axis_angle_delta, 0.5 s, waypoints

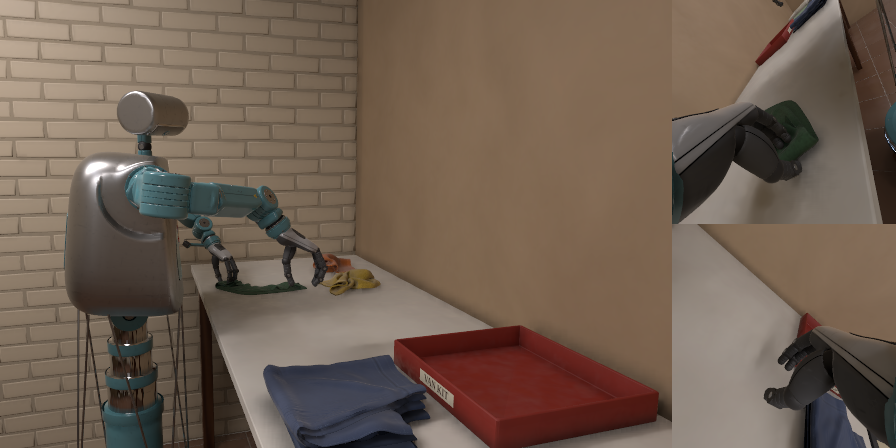R 399 -395 183, 0 0 -100, 98 -21 0, 42, tips 16 19 124, 21 75 125, 4 75 125. L 342 326 24, 7 -11 -99, -55 83 -14, 32, tips 15 -24 124, 21 -70 125, 4 -70 125. Base. Camera -40 -1695 520, 37 92 -14, 93 -37 1

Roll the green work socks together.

right position: 0.0 0.0 0.0; gripper: 4.2; thumb: 0.0 0.0 0.0; index: 0.0 0.0 -0.1; middle: 0.0 0.0 0.0
left position: 0.0 0.0 -0.5; gripper: 3.2; thumb: 0.1 0.0 -0.1; index: 0.0 0.0 0.0; middle: 0.0 0.0 0.0
base: 0.0 0.0 0.0
